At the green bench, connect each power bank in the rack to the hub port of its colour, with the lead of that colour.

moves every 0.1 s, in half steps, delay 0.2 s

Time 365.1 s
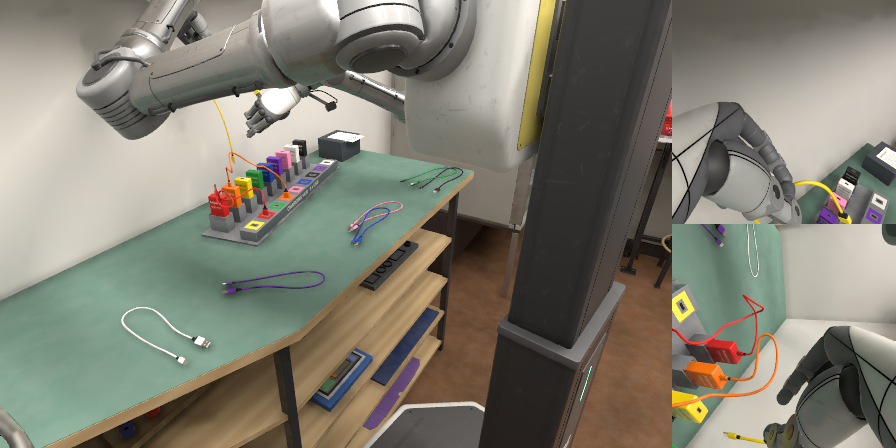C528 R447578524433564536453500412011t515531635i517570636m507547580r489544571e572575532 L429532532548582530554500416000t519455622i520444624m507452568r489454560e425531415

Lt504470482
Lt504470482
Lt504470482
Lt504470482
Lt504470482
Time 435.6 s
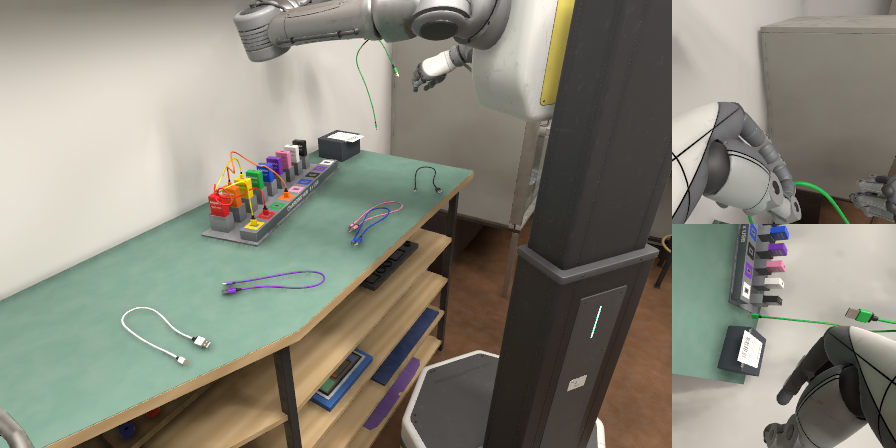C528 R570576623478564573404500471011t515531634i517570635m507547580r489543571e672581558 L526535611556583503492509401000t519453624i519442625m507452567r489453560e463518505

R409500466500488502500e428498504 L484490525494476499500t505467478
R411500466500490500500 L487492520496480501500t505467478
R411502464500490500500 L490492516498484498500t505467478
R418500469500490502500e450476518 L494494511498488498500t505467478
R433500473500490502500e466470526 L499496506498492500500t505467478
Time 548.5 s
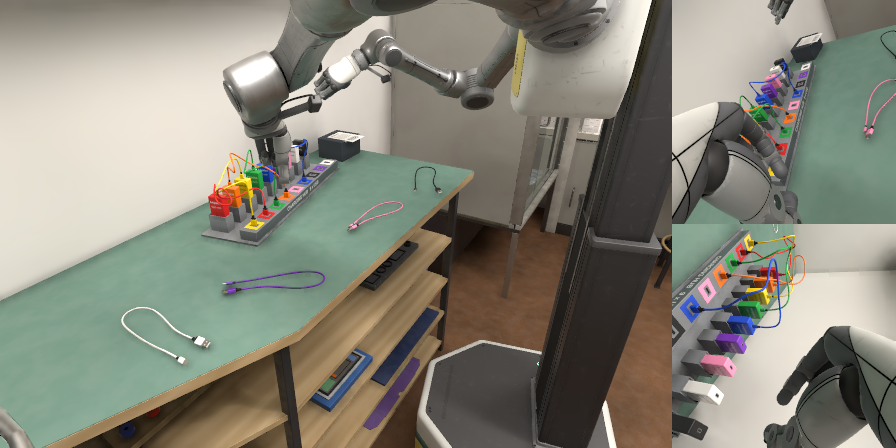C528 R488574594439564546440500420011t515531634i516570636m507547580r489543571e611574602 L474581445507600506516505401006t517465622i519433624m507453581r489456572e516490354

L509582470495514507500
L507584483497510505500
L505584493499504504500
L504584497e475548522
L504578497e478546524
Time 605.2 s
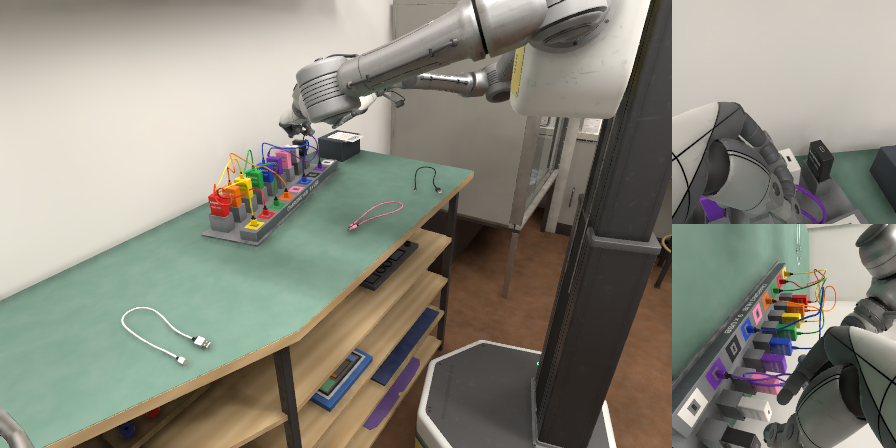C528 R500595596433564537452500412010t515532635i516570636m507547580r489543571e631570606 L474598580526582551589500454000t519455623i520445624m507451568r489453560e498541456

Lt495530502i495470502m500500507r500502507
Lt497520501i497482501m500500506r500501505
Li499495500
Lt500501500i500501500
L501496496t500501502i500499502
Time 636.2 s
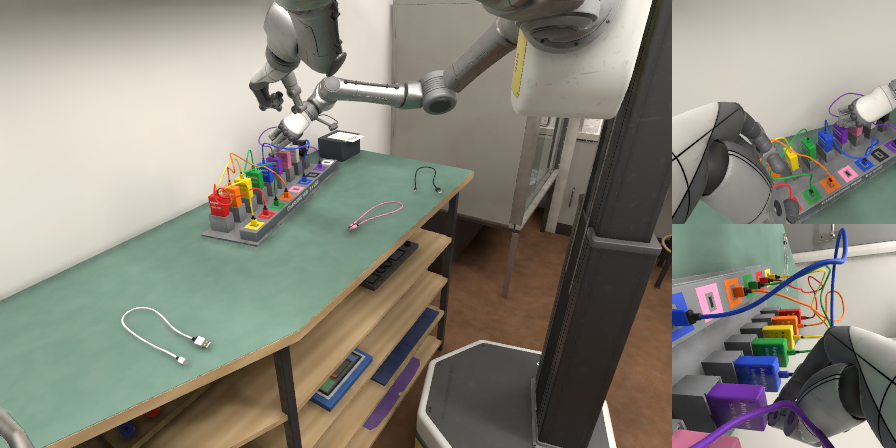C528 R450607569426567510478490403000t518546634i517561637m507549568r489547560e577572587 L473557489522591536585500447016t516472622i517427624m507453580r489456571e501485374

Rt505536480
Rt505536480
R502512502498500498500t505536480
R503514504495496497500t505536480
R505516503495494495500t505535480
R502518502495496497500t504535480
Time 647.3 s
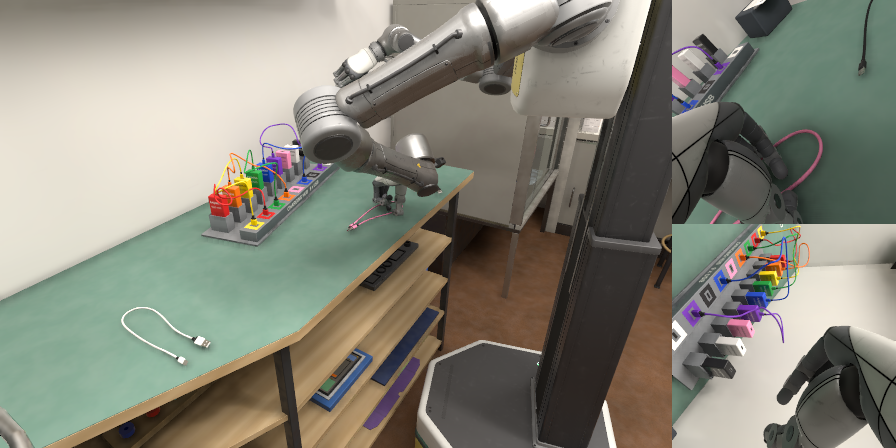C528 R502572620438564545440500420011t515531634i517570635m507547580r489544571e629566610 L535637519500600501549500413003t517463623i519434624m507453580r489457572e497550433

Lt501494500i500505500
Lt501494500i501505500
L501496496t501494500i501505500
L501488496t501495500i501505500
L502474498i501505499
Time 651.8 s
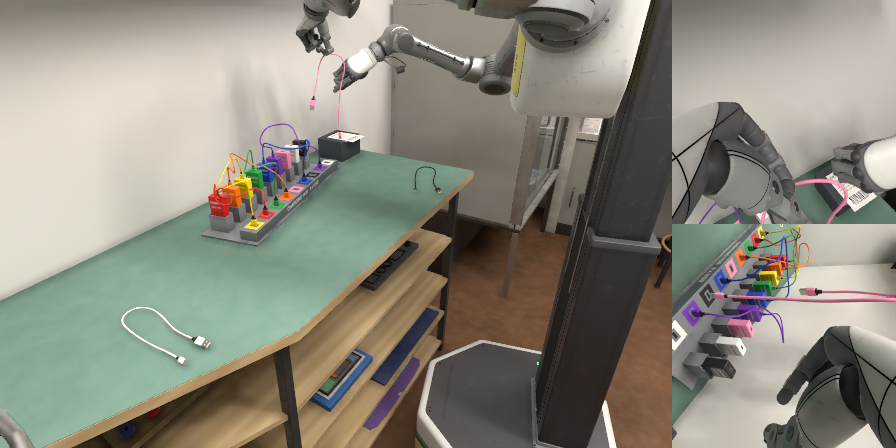C528 R502572620438564546440500420011t515531634i517570635m507547580r489544571e629565610 L490540583533588533569501428000t519453624i520443625m507452568r489454560e492488457

R479500469500496500500 L423498523507494495500t505467478e513528544
R469502457502494500500 L434500519505494495500t505467478
R460506444502492500500e451518484 L448502515506494497500t505467478
R455506434500490500500e444520479 L457502511504496497500t505466478
R452504431500490500500 L470500505502496498500t505466478
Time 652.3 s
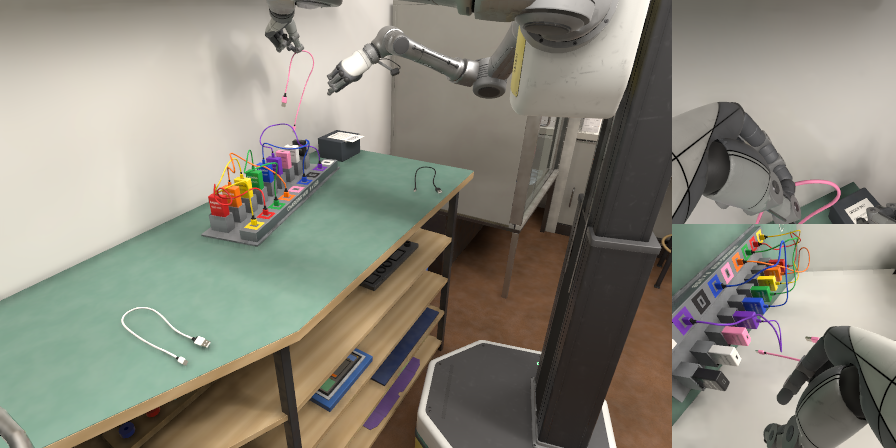C528 R498573614438564544442500418011t515531634i517570635m507547580r489544571e624567609 L471539590538584539572500431000t519453624i520443625m507452568r489454560e495493466

R450504431500490500500 L482500503502496500500t505467478
R455504436500492500500 L492498499t505467478
R463504445500492502500 Lt505467478
R473502458 L503498495t505466478
R483500470500496500500 Lt505466478
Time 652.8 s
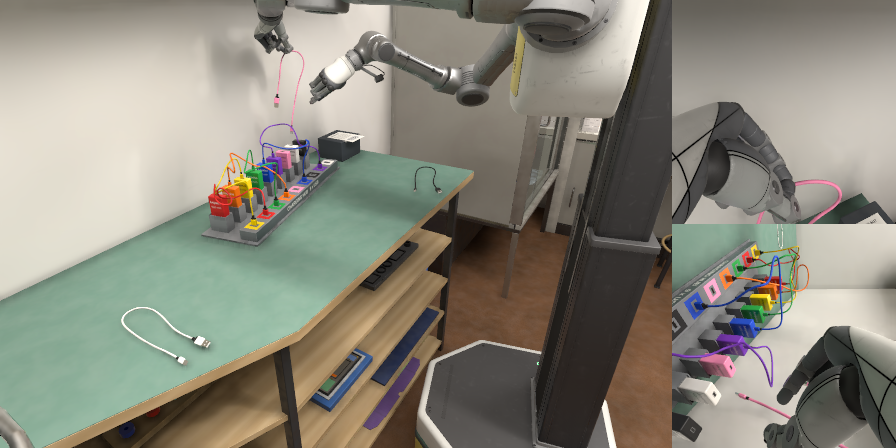C528 R483575595434564539450501413011t515531634i517570635m507547580r489544571e609572603 L463540593538582542574500433000t519453624i520443625m507452568r489454560e498497472

R493500485 Lt505467478
R499498494 Lt505467478
Lt505467478
Lt505466478
Lt505466478
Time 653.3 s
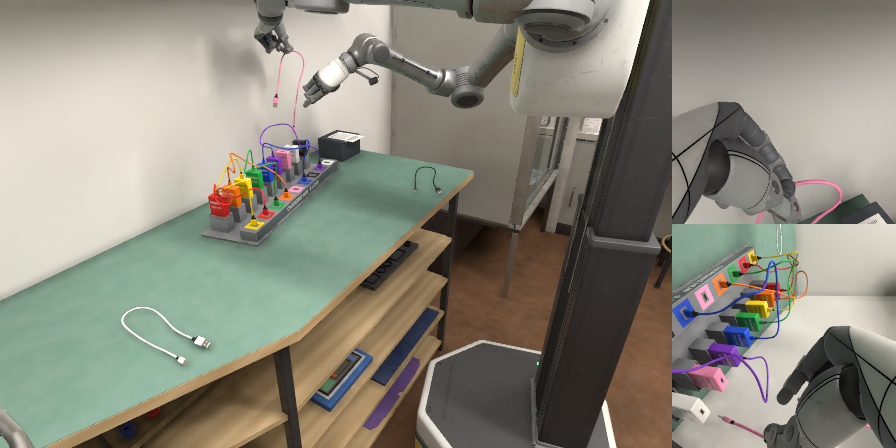C528 R479576590433564537452501412011t515531634i517570635m507547580r489544571e604572601 L463540593538582542574500433000t519453624i520443625m507452568r489454560e498496472

Lt505467478
L505498493t505467478
Lt505467478
L505496493t505466478
Lt505466478
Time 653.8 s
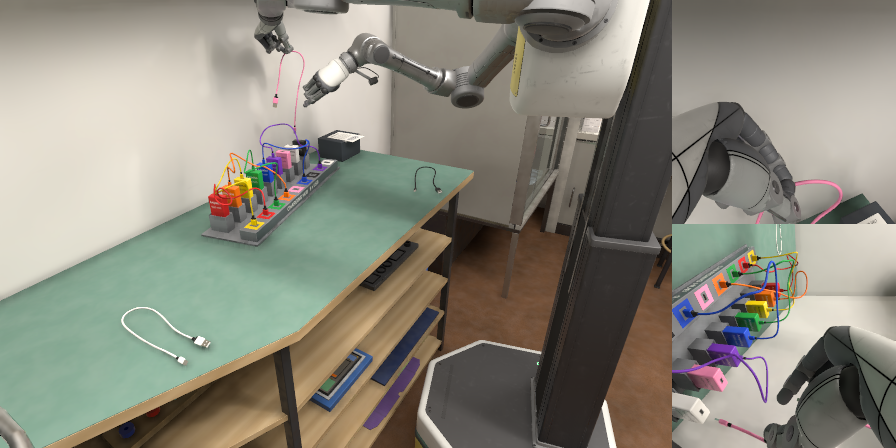C528 R479576590433564537452501412011t515531634i517570635m507547580r489544571e604572601 L463540593538582542574500433000t519453624i520443625m507452568r489454560e498496471

Lt505467478
L503498495t505467478
Lt505467478
Lt505466478
Lt505466478
Lt505467478
Lt505467478
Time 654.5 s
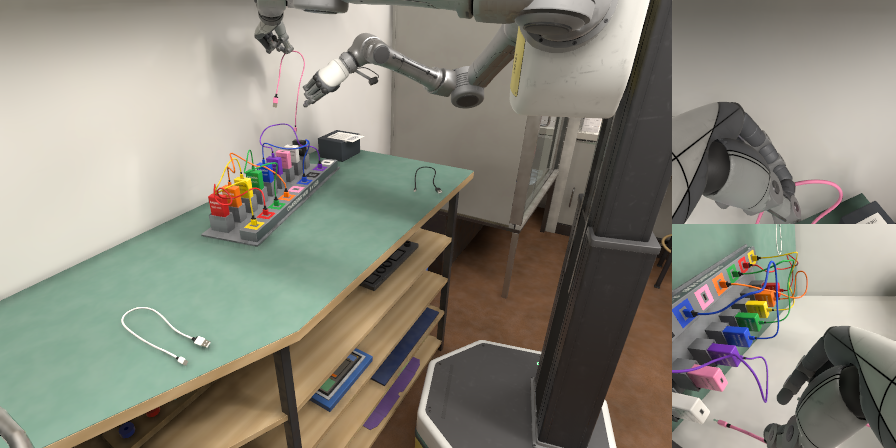C528 R479576590433564537452501412011t515531634i517570635m507547580r489544571e604572601 L463540593538582542574500433000t519453624i520443625m507452568r489454560e497496471

Lt505467478
R502502498498496502500 Lt505466478
R500510502499492504500 Lt505466478
R499520508499486506500e509498507 Lt505467478
R498532511497478509500 Lt505467478
R496540515496474511500 Lt505467478
R497542517496472513500 Lt505466478
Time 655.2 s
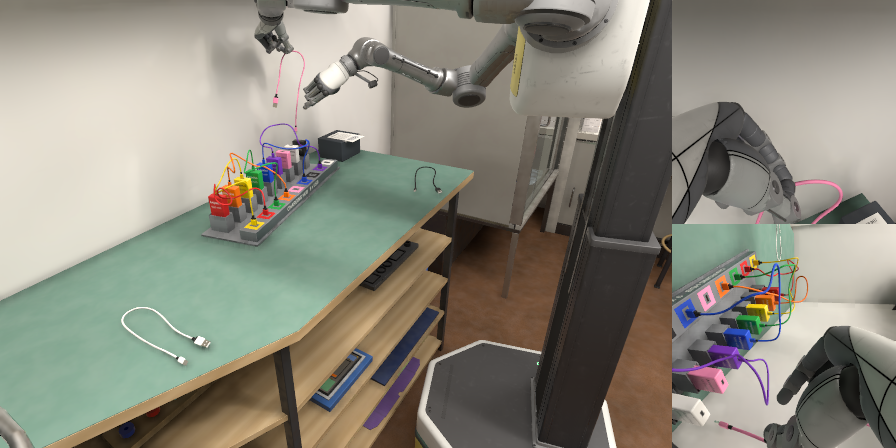C528 R479578591429563532458499409011t515531634i517570635m507547580r489544571e606572602 L463540593538582542574500433000t519453624i520443625m507452568r489454560e497496471

R497542517496470513500 Lt505466478
R495540517498470512500 Lt505467478
R490534514498476511500 Lt505467478
R483528509497482507500 Lt505467478
R476520502499488504500 Lt505466478
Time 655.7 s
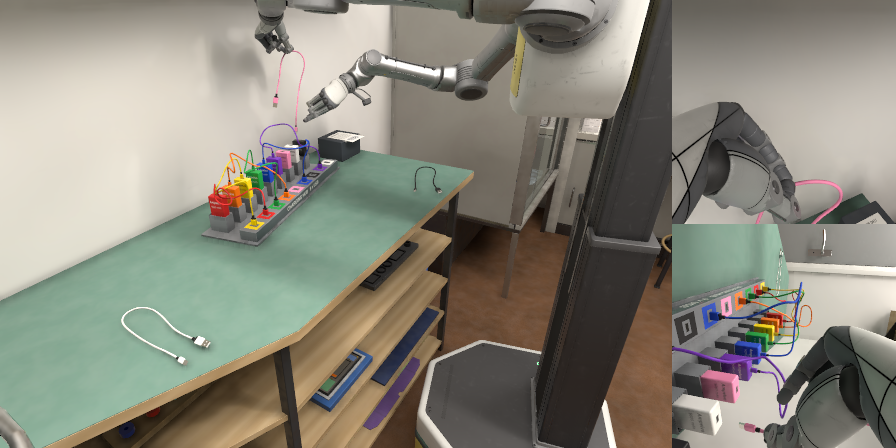C528 R477590595417554510484492402011t515531634i517570635m507547580r489544571e608568607 L463540593538582542574500433000t519453624i520443625m507452568r489454560e497496471

R471512499 Lt505466478
R475506498 Lt505467478
R484502499 Lt505467478
R491500497 Lt505467478
Lt505466478
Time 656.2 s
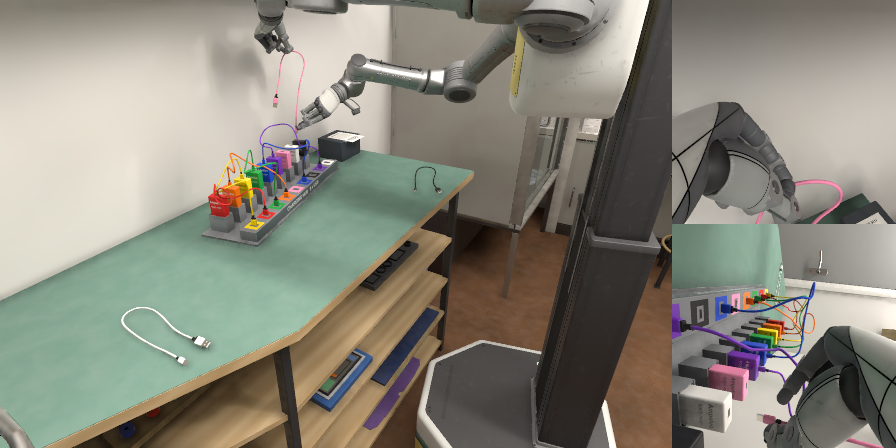C528 R470596597414551501493490401011t515531634i517570635m507547580r489544571e598568604 L463540593538582542574500433000t519453624i520443625m507452568r489454560e497496471

Lt505466478
Lt505467478
Lt505467478
R498498498501500496500 Lt505467478
R494500499503498491500t500499500 Lt505466478
R494498499503498491500t501503500i500497500 Lt505466478
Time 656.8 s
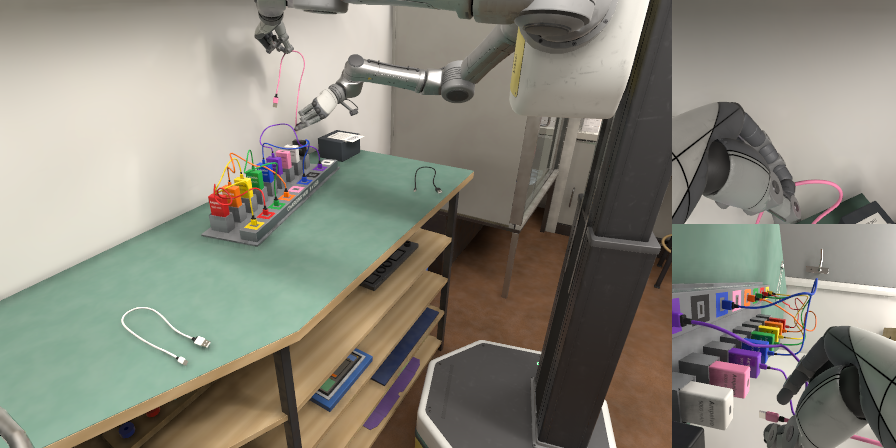C528 R468596597414551501493490401011t515531634i517570635m507547580r489544571e597568603 L463540593538582542574500433000t519453624i520443625m507452568r489454560e497496471

Rt501504500i500496500 Lt505467478
R502498498i500495500 Lt505467478
Rt500503500i500495500 Lt505467478
Rt500503500i500495500 Lt505466478
Rt501503500i501495500 Lt505466478
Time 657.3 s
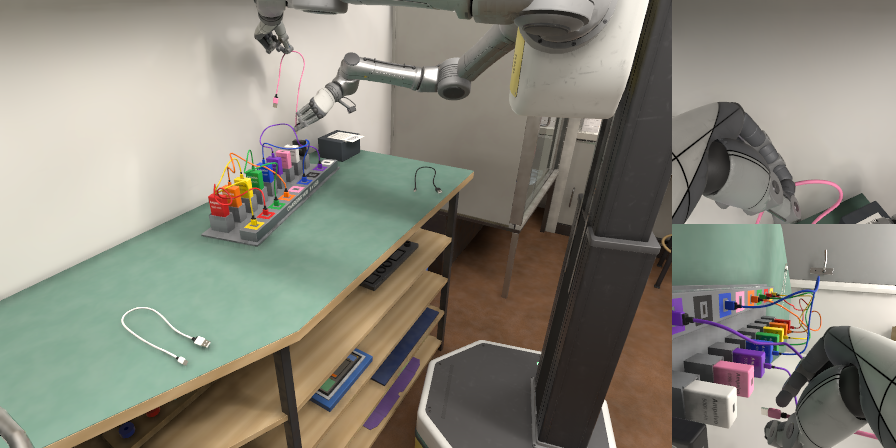C528 R467597597417556501494492401007t516534634i517567635m507547580r489544571e594566604 L463540593538582542574500433000t519453624i520443625m507452568r489454560e497496471

Rt501503500i501495500 Lt505467478
Rt501503500i501495500 Lt505467478
Rt500503501i500495500 Lt505467478
Rt500499500i500497500 Lt505466478
Rt502515494i503484493m500499498r500500499 Lt505466478
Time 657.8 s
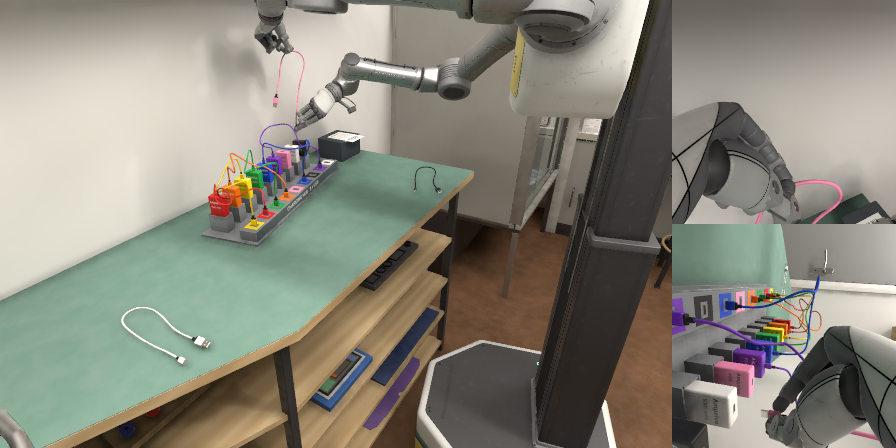C528 R467597597417556501493492401000t517538634i518560636m507547580r489544571e594566604 L463540593538582542574500433000t519453624i520443625m507452568r489454560e497496471

Rt504529486i506472484m500500496r500500497 Lt505467478
Rt505538480i507466478 Lt505467478
Rt505536481i507467479m500500497r500500497 Lt505467478
R499498494500502498500t504535482i507466480m500500497r500500497 L499500494t505466478
R496498490499504494500t504535482m500500497r500500497 L492504491t505466478
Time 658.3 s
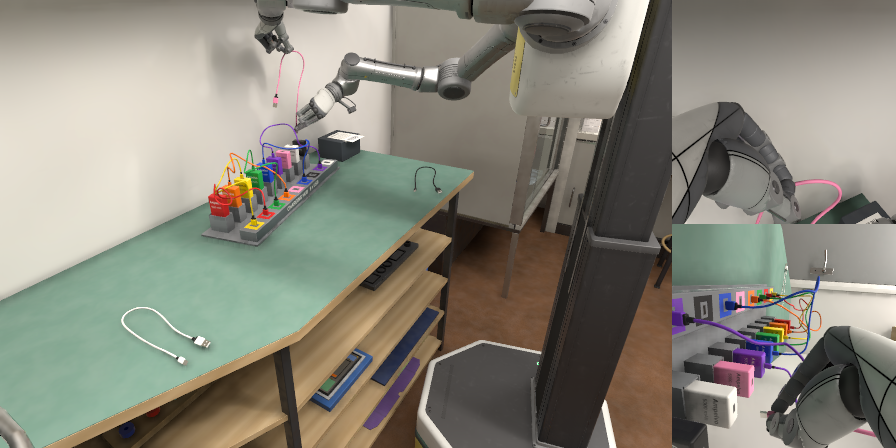C528 R467597597417555501493492401000t517541633i518556635m507547577r489544569e594566604 L463540593538582542574500433000t519453624i520443625m507452568r489454560e497496471

R491500481500508488500t504535482i507466479m500500497r500501497 L487506484t505467478
R484504474499512482500t504535482m500500497r500501497 L486506476t505467478
R478506467500516478500t504535482m500500497r500501497 L483508468t505467478
R476508463500518474500t504535482m500500497r500501497 L480512465t505466478
R471508460499518472500t504535482m500500497 L478512463t505466478
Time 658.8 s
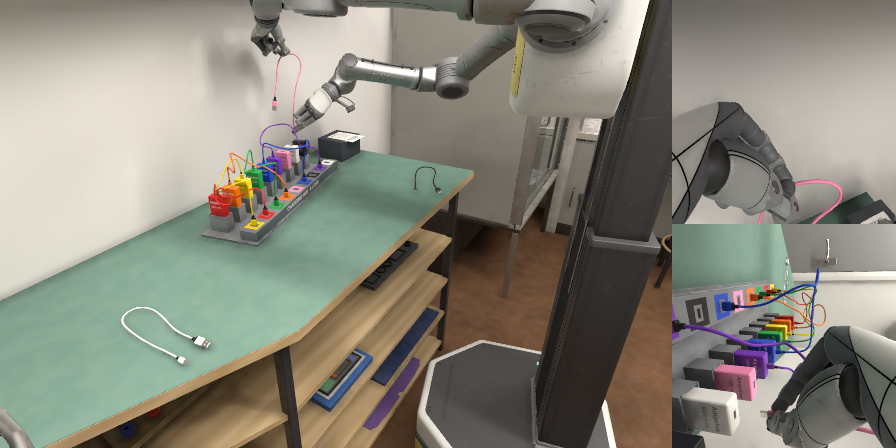C528 R466598595421561504488492401000t517541633i518556635m507547573r489544564e592565604 L461541591538582542574500433000t519453624i520443625m507452568r489454560e496498469

R471510460499518470500t504535482m500501498r500501498 L480512463t505467478
R474508464499518472500t504535482i507464478m500501498r500501499 L480510465t505467478
R478506467500518476500t504535482 L483510468t505467478e495510493
R486504474499514482500t504536482e470490481 L490506475t505466478e500506498
R491502483500508488500t504536482 L495504483t505466478e500508500
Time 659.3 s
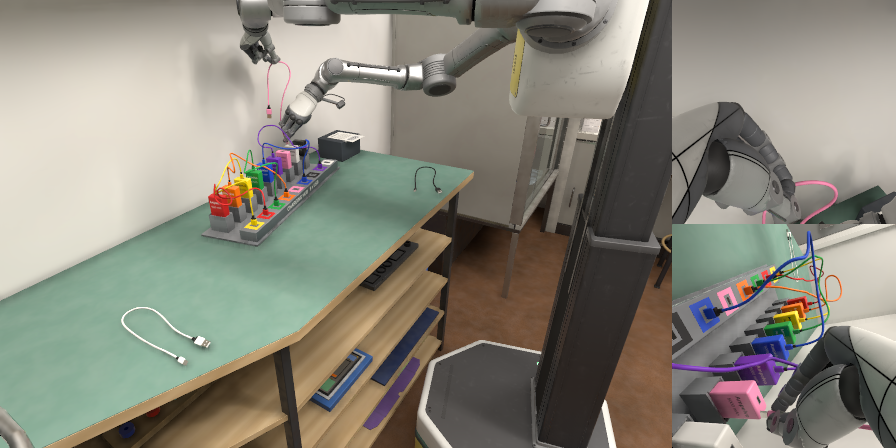C528 R458602586441580515471496405000t517541633i518556635m507548568r489546560e579562599 L454545583538582543574500433000t519453624i520443625m507452568r489454560e493501462

R494500489t504536482 L500500490t505467478e501508506
R499496494500502498500t504536482 L501496494t505467478
Rt504536482 Lt505467478
Rt504536482 Lt505467478
R502498498t504536481 Lt505466478
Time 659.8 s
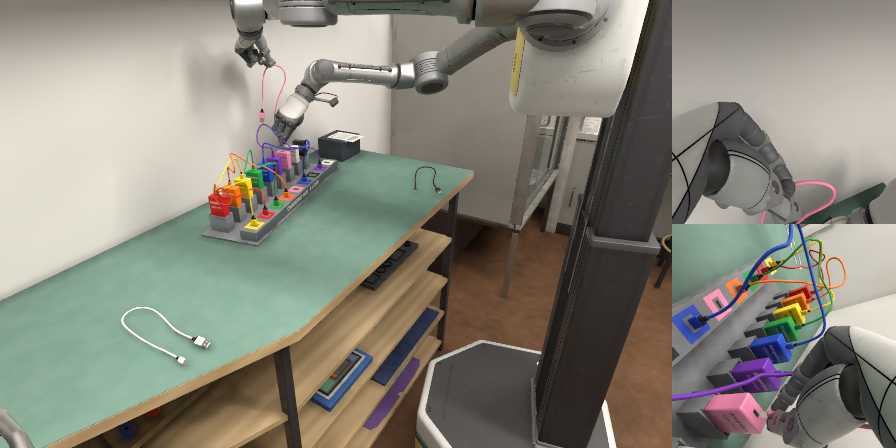C528 R455603582454587519462500408000t517542633i518556635m507549568r489546560e573559597 L451547579538582542574500433000t519453624i520443625m507452568r489454560e492501460

Rt504536481 Lt505466478
Rt504536481 Lt505467478
Rt504536481 Lt505467478
Rt504536481 Lt505467478
Rt504536481 Lt505467478
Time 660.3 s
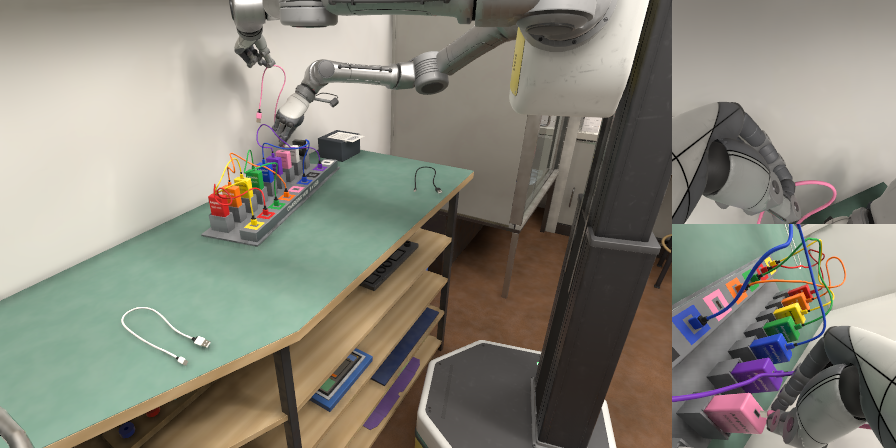C528 R455603582454587519462500408000t517542633i518557635m507549568r489546560e573559597 L451547579538582542574500433000t519453624i520443625m507452568r489454560e492501460

Rt504536481 Lt505467478
Rt504536481 Lt505466478
Rt504536481 Lt505466478
R502498498500498500500t504536481 L503498495t505467478
R502500498492496501500t504536481 L503500495t505467478
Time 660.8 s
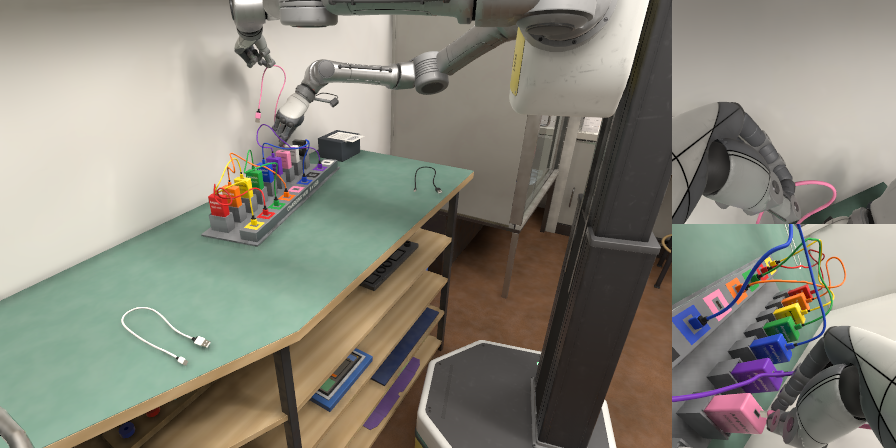C528 R455603582454587519462500408000t517542633i518557635m507549568r489546560e573559597 L451547579538582542574500433000t519453624i520443625m507452568r489454560e492501460

R502504498484496503500t504536481 L503502495t505467478
R502506498480494503500t504536481 L503504493t505467478
R500504498482494503500t504536481 L503504493t505467478
R500504498490496502500t504536481 L501502496t505467478
R498502498t504536481 Lt505466478
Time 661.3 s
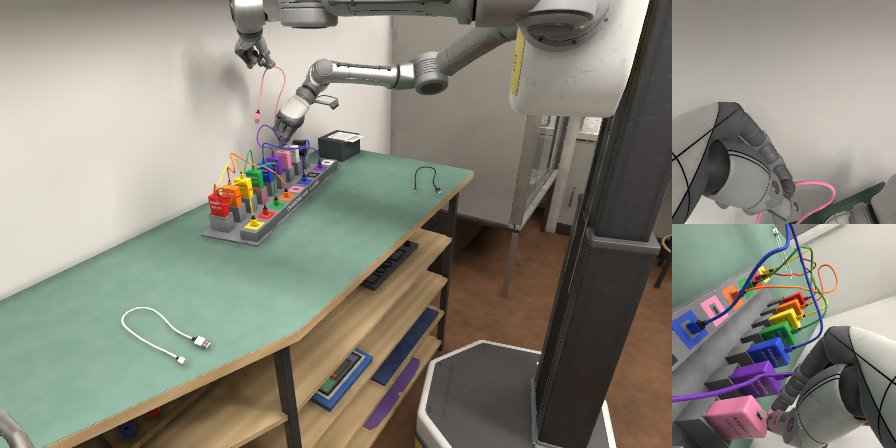C528 R455605582452587509465490407000t517542633i518557635m507549568r489546560e573560596 L451548578538582542574500433000t519453624i520443625m507452568r489454560e492502460

R496500501t504536481 L501498496t505467478
R496500501t504536481 L500498498t505467478
R496500501t504536482 L498500498t505467478
R496502501500500502500t504536482 Lt505467478
R498502498503498508500t504536481 Lt505467478
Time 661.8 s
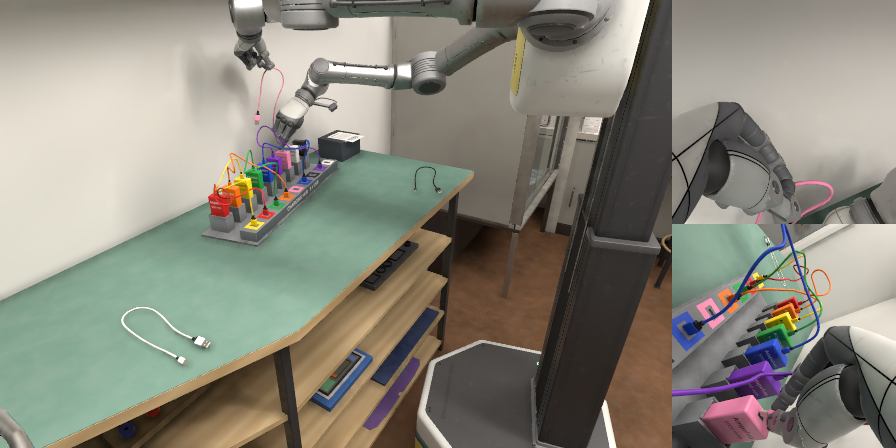C528 R454605582451587504467485407000t517542633i518557635m507549568r489546560e571559595 L450548579538582542574500433000t519453624i520443625m507452568r489454560e492502461

R502502498507498515500t504536481i507463478 Lt505467478
R508504497510498527500t504536481 Lt505467478
R511506494513500532500t504535482 L505498495t505467478
R513510494513500532500t505536482 L509500494t505466478
R511510494511498529500t505536482 Lt505466478
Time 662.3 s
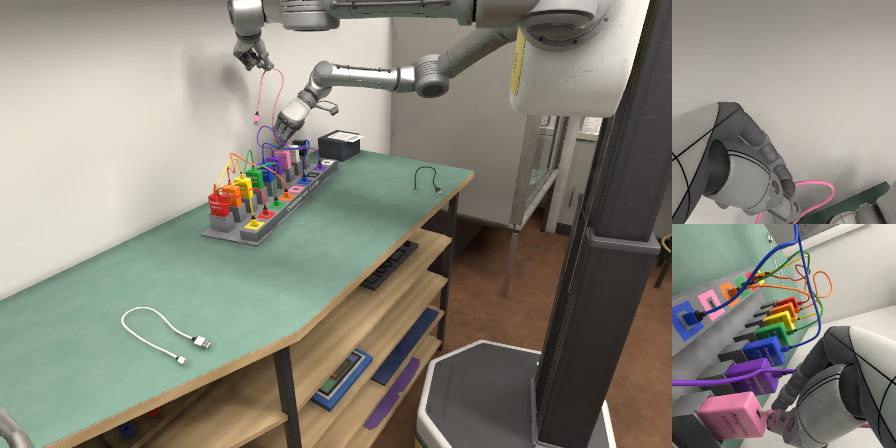C528 R453605582444582506469486406000t517542633i518557635m507549568r489546560e576563595 L450549579538582542574500433000t519453624i520443625m507452568r489454560e492503461

R508512497507492517500t505536481 L503502495t505467478
R504512499503488506500t505536481i508462477 L503504495t505467478
R500514498500498502500t505536481 L501504496t505467478
R500516498500506500500t505536481 L502504498t505466478
R502514498502506500500t504536481 Lt505466478
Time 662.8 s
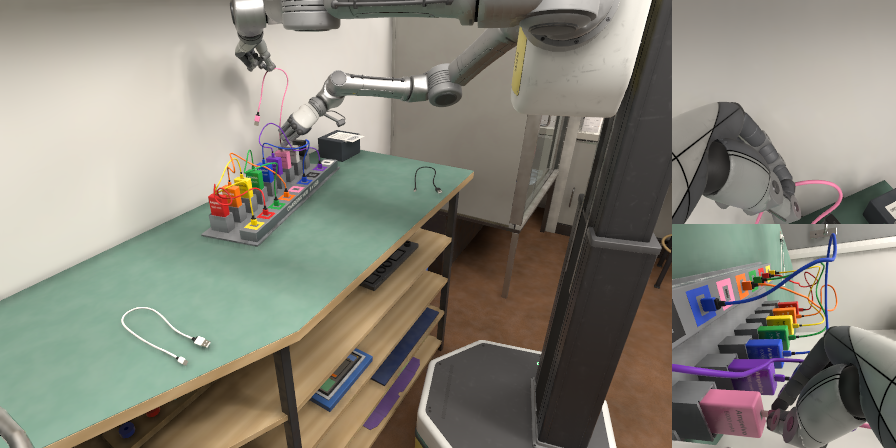C528 R455606581426566510476488404000t517542633i518557636m507548567r489546560e583569595 L451549578538582542574500433000t519453624i520443625m507452568r489454560e492503460

R500514498t504536481 Lt505467478
Rt504536481 Lt505467478
Rt504536481 Lt505467478
Rt504536481 Lt505466478
Rt504536481 Lt505466478
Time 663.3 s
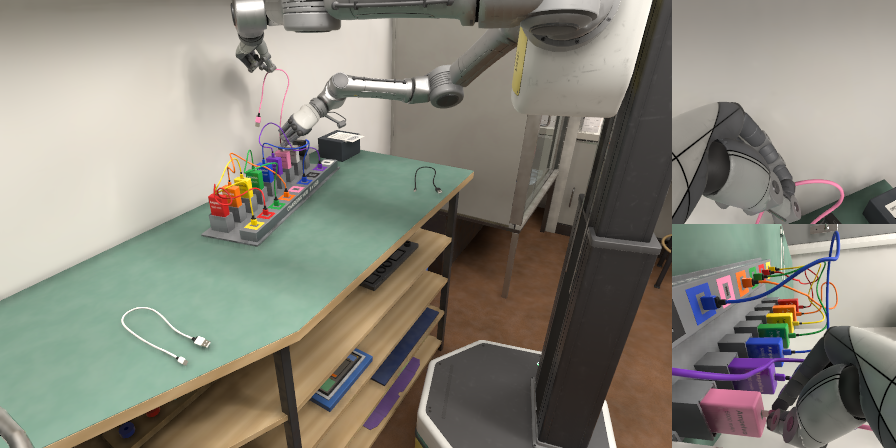C528 R455606581425565512474488404000t517542633i518557635m507548567r489546560e584570595 L451550578538582542574500433000t519453624i520443625m507452568r489454560e492504461

Rt504536481 L498500498t505467478
Rt504536481 Lt505467478
Rt504536481 Lt505467478
Rt504536481 Lt505466478
Rt504536481 Lt505466478
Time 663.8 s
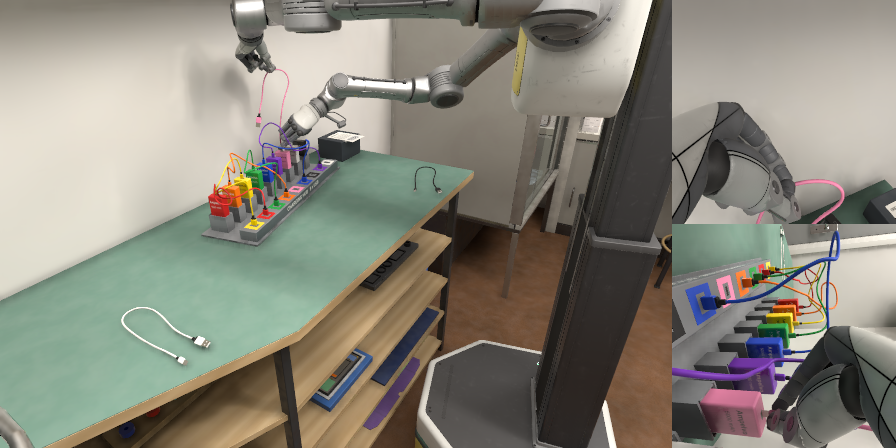C528 R455606581425565512474488404000t517542633i518557635m507548567r489546560e584570595 L451550579538582542574500433000t519453624i520443625m507452568r489454560e492504461

Rt504536481 Lt505467478
R500512498500502498500t504536481 L500498498t505467478
R502510498500506498500t504536481 L502496498t505467478
R502504498500506498500t504536481 L501492496t505466478
R500500498500504498500t504536481 L501490496t505466478
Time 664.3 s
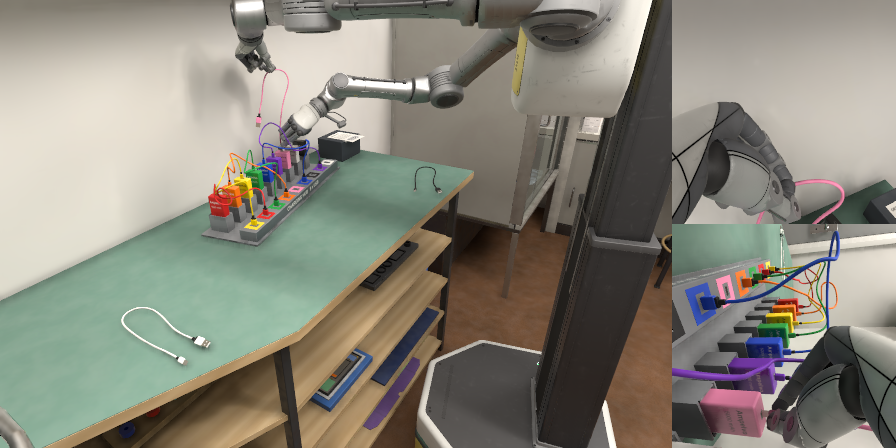C528 R455606581425565512474488404000t517542633i518557635m507548567r489546560e585570595 L451550579538582542574500433000t519453624i520443625m507452568r489454560e492504461

R498494498499502492500t504536481 L502490498t505467478
R498488498493500483500t504536481 L502490498t505467478
R496484501490500477500t504536481 L503490495t505467478
R498484498490500475500t504536481 L505490495t505466478
R499486496492500473500t504536481 L505492495t505466478
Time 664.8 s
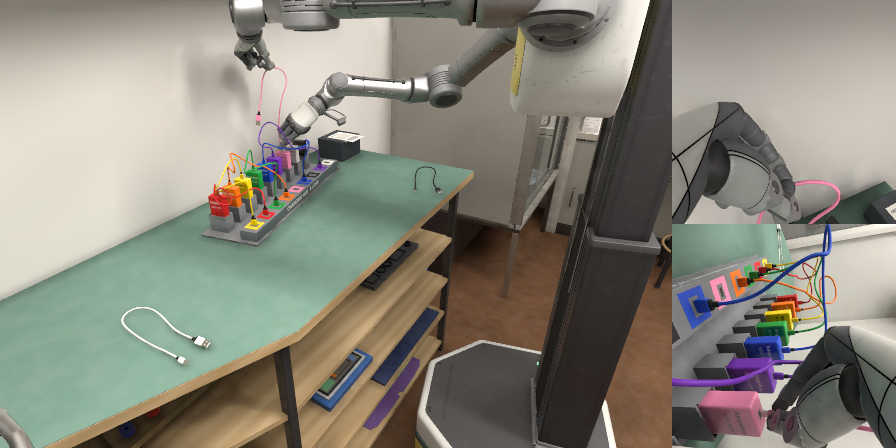C528 R455606581430571512470487405000t517542633i518557635m507548567r489546560e583569595 L450548579538582542574500433000t519453624i520443625m507452568r489454560e492503461

R499486496490500473500t504536481 L505492495t505467478
R500490498493500481500t504536481 Lt505467478
Rt504536481 Lt505467478
Rt504536481 Lt505467478
Rt504536481 Lt505466478
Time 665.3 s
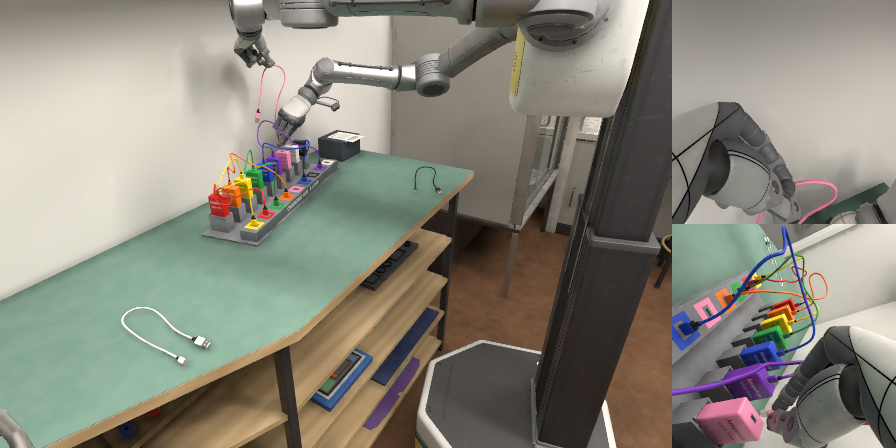C528 R455603581447584506467485407000t517542633i518557635m507548567r489546560e574561596 L451547579538582542574500433000t519453624i520443625m507452568r489454560e492502460

Rt504536481 Lt505466478
Rt504536481 Lt505467478
Rt504536481 Lt505467478
Rt504536481 L505498493t505467478
Rt504536481 Lt505467478
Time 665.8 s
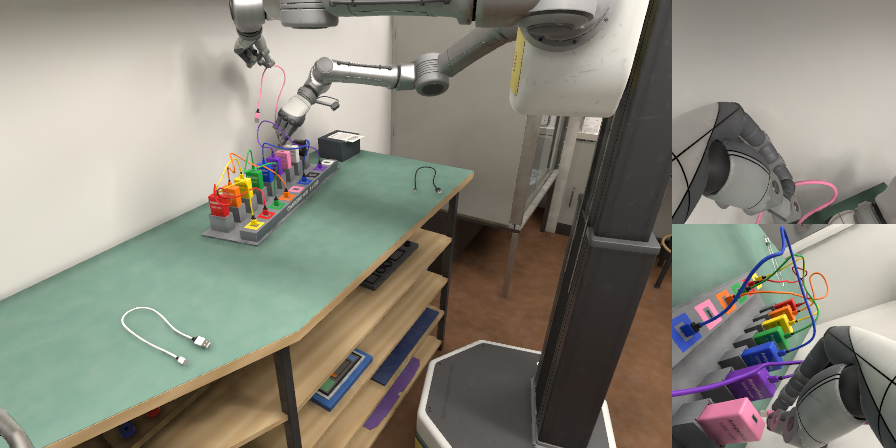C528 R455603581448585505467486407000t517542633i518557635m507548567r489546560e574561596 L451547579538582542574500433000t519453624i520443625m507452568r489454560e492502460

Rt504536481 Lt505466478
Rt504536481 Lt505466478
Rt504536481 Lt505467478
R502498498500500498500t504536481 Lt505467478
R502504500497498494500t504536481 L503502495t505467478
R502510498495496493500t504536481 L503506495t505467478
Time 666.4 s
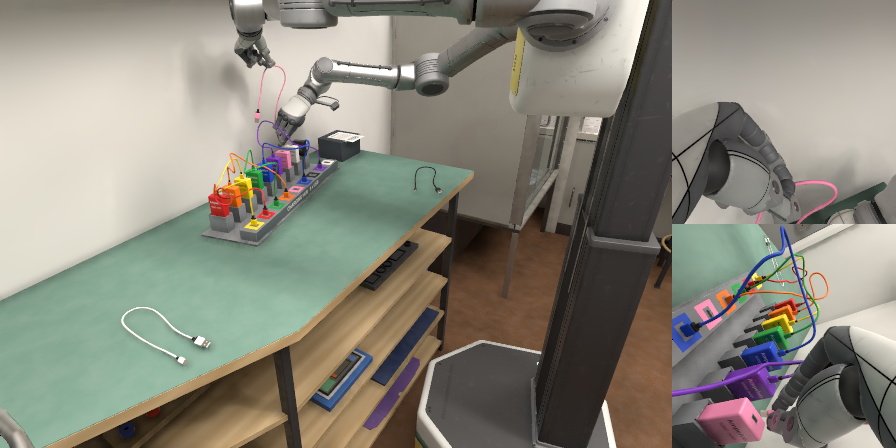C528 R455603582448585505467486407000t517542633i518557635m507548567r489546560e574561596 L451547578538582542574500433000t519453624i520443625m507452568r489454560e492502460

R498508498t504536481 L502506498t505466478
R498504500t504536481 Lt505466478
R498500500t504536481 L502498498t505467478
R498500500t504536481 L502498498t505467478
R496500501t504536481 L500498498t505467478
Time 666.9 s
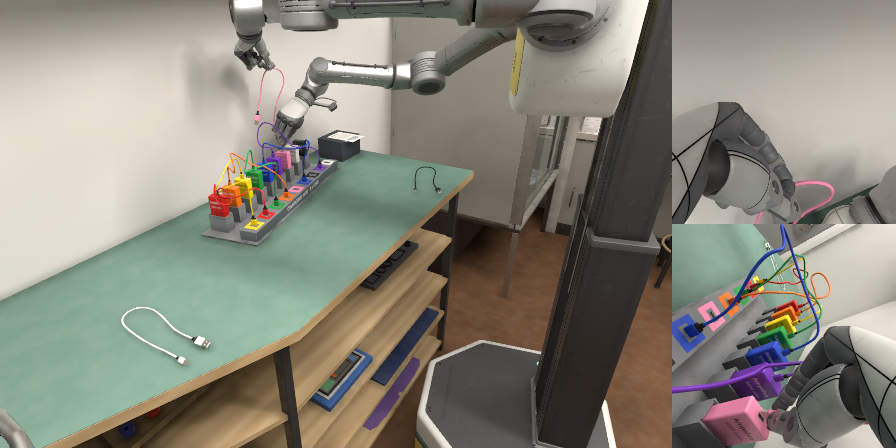C528 R454606582451587502468484406000t517542633i518557636m507548567r489546560e571559595 L451549579538582542574500433000t519453624i520443625m507452568r489454560e492503460

R496500501502498502500t504536481 L497498496t505467478
R498502498503498508500t504536481 Lt505467478
R502502498507498515500t504536481 Lt505467478
R509504494510498527500t504536481 L505498495t505467478
R513506494513498532500t504536481 L507498495t505466478
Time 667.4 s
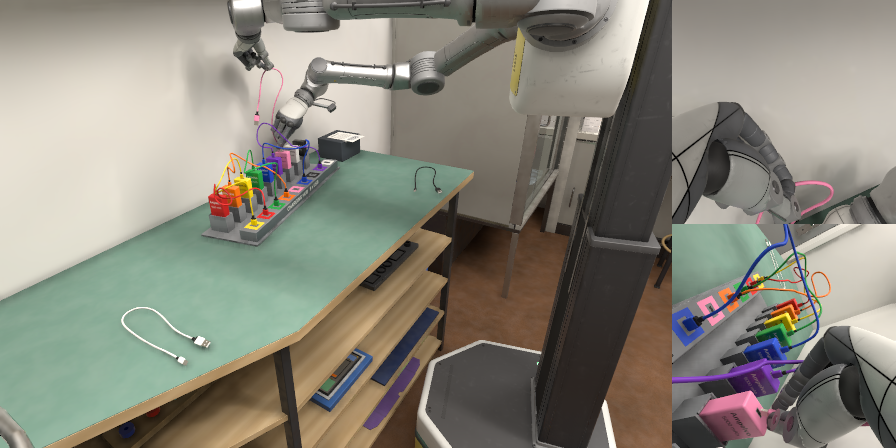C528 R453606582448585503470485406000t517542633i518557635m507548567r489546560e571559594 L450549579538582542574500433000t519453624i520443625m507452568r489454560e493503461

R513508494513500532500t504536481 L509500494t505466478
R511510494510498527500t504536481 Lt505467478
R510510496507492517500t504536481 L505502493t505467478
R506512497503488508500t504536481 L503504495t505467478
R504512497500496502500t504536481 L504504497t505466478
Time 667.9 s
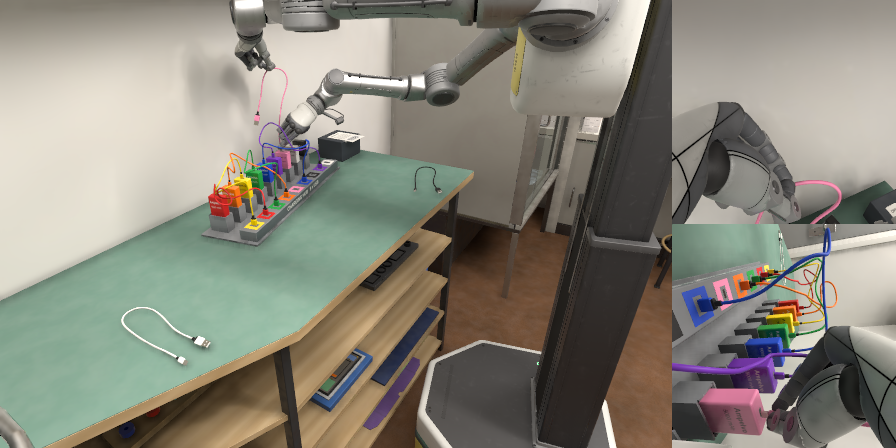C528 R455606582428568509476488404000t517542633i518557635m507548567r489546560e582568595 L451549579538582542574501433000t519453624i520443625m507452568r489454560e492503461

R503514495500506500500t504536481 L504504497t505466478
Rt504536481e500506500 Lt505467478
R502514498500502498500t504536481 Lt505467478e506500511
R502514498t504536481 Lt505467478
Rt504536481 Lt505466478
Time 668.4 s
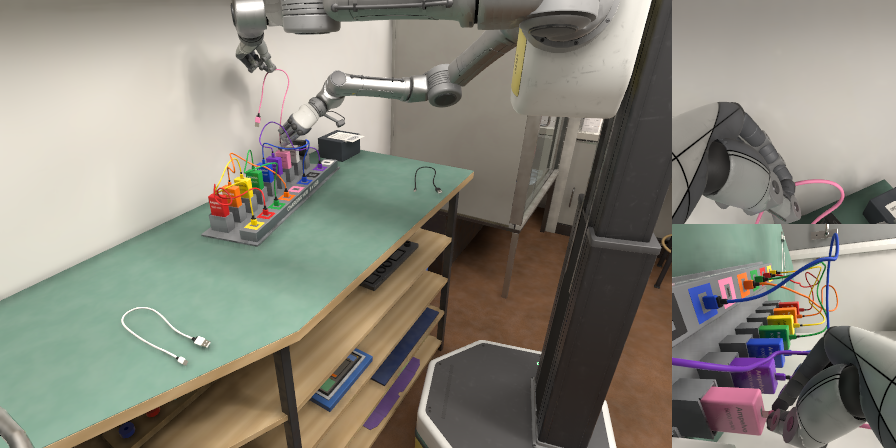C528 R455606582425566510477488403000t517542633i518557636m507548567r489546560e583569595 L451550578538582542574500433000t519453624i520443625m507452568r489454560e492504460

Rt504536481 Lt505466478
Rt504536481 Lt505467478
Rt504536481 L500498498t505467478
Rt504536481 Lt505467478
Rt504536481 Lt505466478
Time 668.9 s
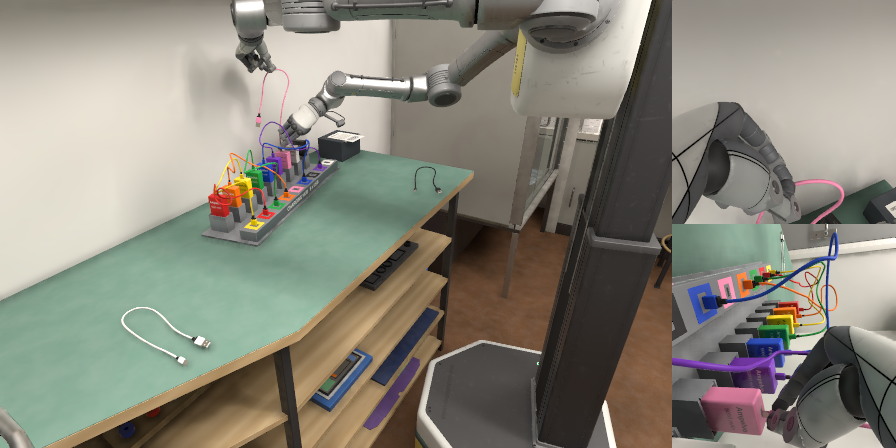C528 R455606582425566510477488404000t517542633i518557636m507548567r489546560e583569595 L451550578538582542574500433000t519453624i520443625m507452568r489454560e492504460

Rt504536481 L500500498t505466478
Rt504536481 Lt505467478
Rt504536481 Lt505467478
Rt504536481 L501498496t505467478
R503506495500504498500t504536481 L501494496t505466478
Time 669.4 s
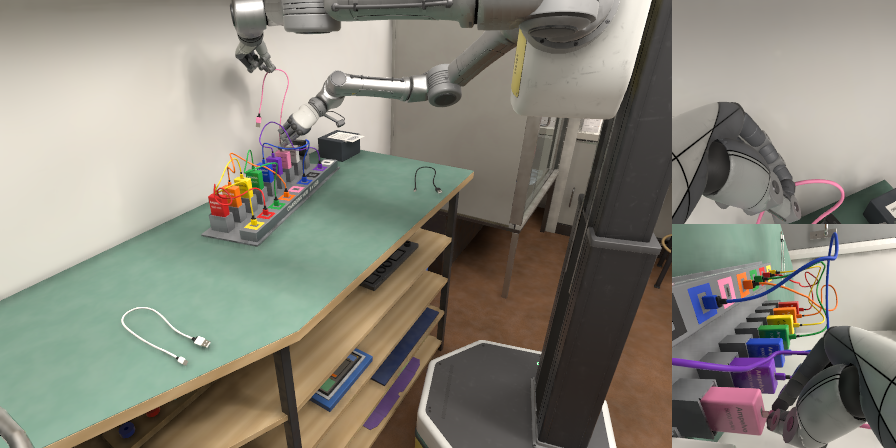C528 R455606582425566510477488404000t517542633i518557636m507548567r489546560e583569595 L451550579538582542574500433000t519453624i520443625m507452568r489454560e492504461

R503498495500508498500t504536481 L501488496t505466478
R501492496496506490500t504536481 L504486497t505467478
R500486498493502481500t504536481 L504486497t505467478
R500484498492500475500t504536481 L503490495t505467478
R500484498490500473500t504536481 L503492495t505466478
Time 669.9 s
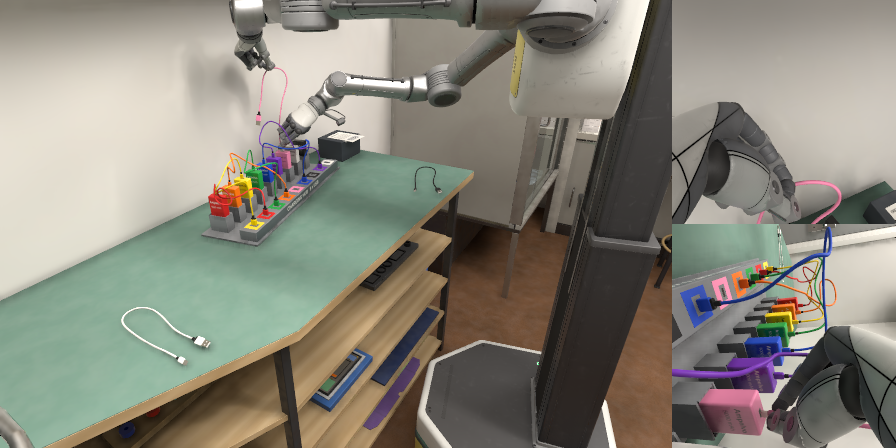C528 R455606582429570511472487405000t517542633i518557636m507548567r489546560e584569596 L451548579538582542574500433000t519453624i520443625m507452568r489454560e492503461

R499486496490500475500t504536481 L505492495t505466478
R500488498490500475500t504536481 Lt505467478
R500490498493500483500t504536481 L503496495t505467478
Rt504536481 L503496495t505467478
Rt504536481 Lt505466478
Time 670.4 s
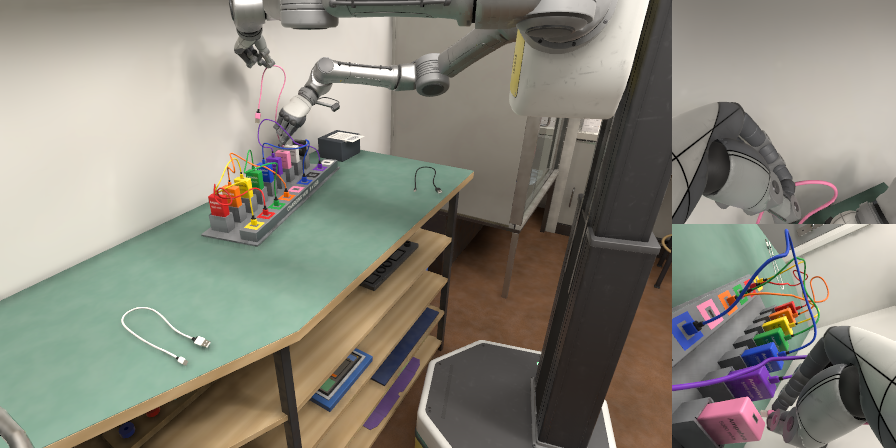C528 R455604582446584504470485406000t517542633i518557636m507548567r489546560e575561597 L451547579538582542574500433000t519453624i520443625m507452568r489454560e492502460

Rt504536481 Lt505466478
Rt504536481 Lt505467478
Rt504536481 Lt505467478
R502500498t504536481 Lt505467478
R502500498t504536481 L505498493t505466478
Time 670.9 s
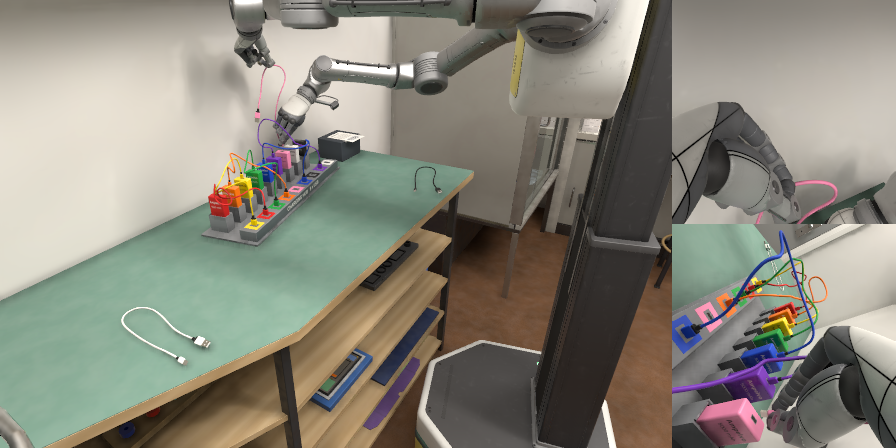C528 R455603582448586503469485406000t517542633i518557636m507548567r489546560e573560597 L451547579538582542574500433000t519453624i520443625m507452568r489454560e492502460

Rt504536481 Lt505466478
Rt504536481 Lt505467478
Rt504536481 Lt505467478
R502498498t504536481 Lt505467478
R502500498500502498500t504536481 L503500495t505467478
R501506496499508494500t504536481 L506504497t505467478
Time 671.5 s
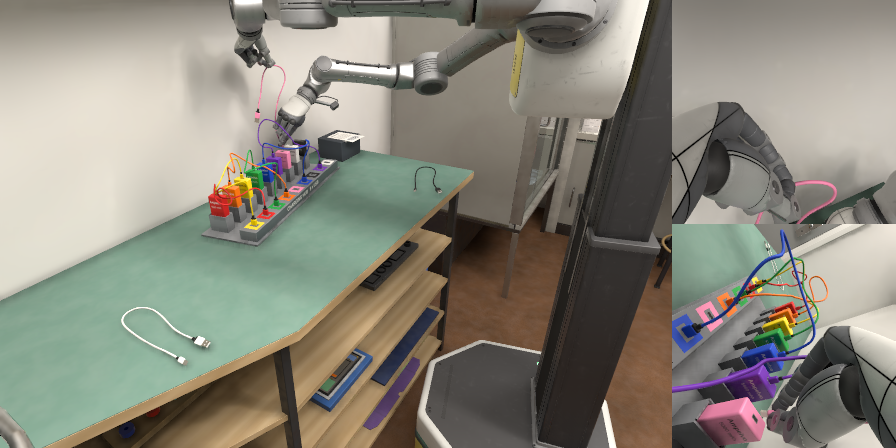C528 R455603582448586503469485406000t517542633i518557636m507548567r489546560e573560597 L451547578538582542574500433000t519453624i520443625m507452568r489454560e492502460

R501510496499510494500t504536481 L506506497t505466478
R501508496t504536481 L503504495t505466478
R500502498502502500500t504536481 L499502496t505467478
R498500498t504536481 Lt505467478
R496500499t504536481 L502498498t505467478
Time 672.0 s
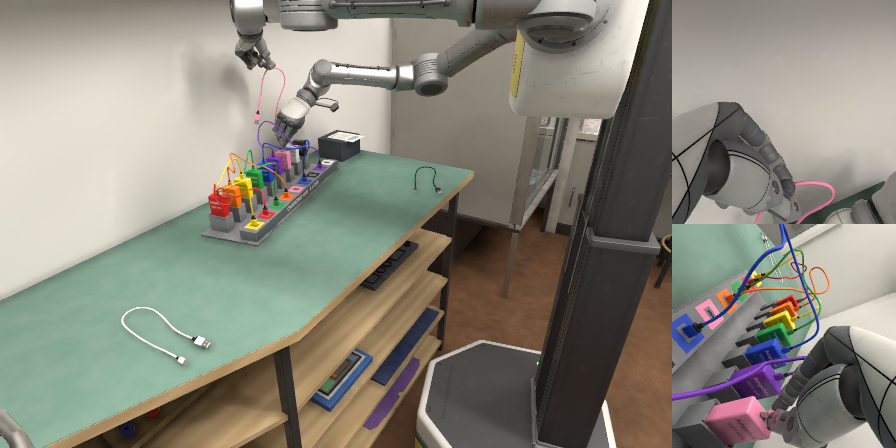C528 R455606582451587505464485408000t517542633i518557636m507548567r489546560e573561596 L451548579538582542574500433000t519453624i520443625m507452568r489454560e492503460

Rt504536481 L502498498t505467478
R500496498t504536481 L501498496t505467478
R500498498t504536481 L501496496t505467478
Rt504536481 Lt505467478
Rt504536481 Lt505467478
